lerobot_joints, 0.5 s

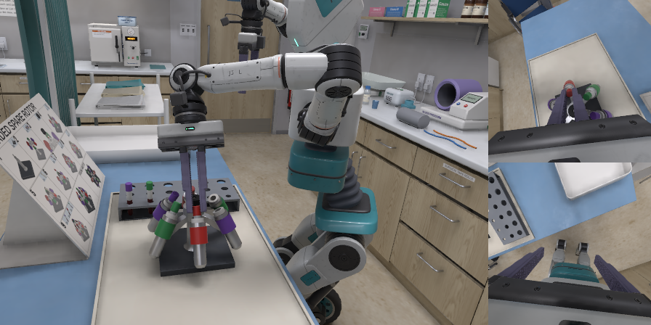R joints 146 1 -96 78 -34 98 -102, 299 57 281, 0 0 -100, 0 -100 0, 128. L joints 16 127 -23 105 96 -95 108, 246 633 139, -27 45 -85, 93 34 -11, 14. Torso joints 261. Base. Camera 13 1221 486, 22 -90 -37, -96 -26 6
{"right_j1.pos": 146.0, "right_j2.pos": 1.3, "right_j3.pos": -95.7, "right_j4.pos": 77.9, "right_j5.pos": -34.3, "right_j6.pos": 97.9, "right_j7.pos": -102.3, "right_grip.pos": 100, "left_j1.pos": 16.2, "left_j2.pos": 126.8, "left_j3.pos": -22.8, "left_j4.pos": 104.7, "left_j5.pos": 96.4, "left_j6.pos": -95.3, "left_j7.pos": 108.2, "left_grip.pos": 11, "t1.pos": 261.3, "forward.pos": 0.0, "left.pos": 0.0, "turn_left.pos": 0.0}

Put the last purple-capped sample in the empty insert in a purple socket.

{"right_j1.pos": 146.0, "right_j2.pos": 1.3, "right_j3.pos": -95.7, "right_j4.pos": 77.9, "right_j5.pos": -34.3, "right_j6.pos": 97.9, "right_j7.pos": -102.3, "right_grip.pos": 100, "left_j1.pos": 15.9, "left_j2.pos": 127.0, "left_j3.pos": -22.3, "left_j4.pos": 104.5, "left_j5.pos": 96.6, "left_j6.pos": -95.7, "left_j7.pos": 108.0, "left_grip.pos": 20, "t1.pos": 261.3, "forward.pos": 0.0, "left.pos": 0.0, "turn_left.pos": 0.0}
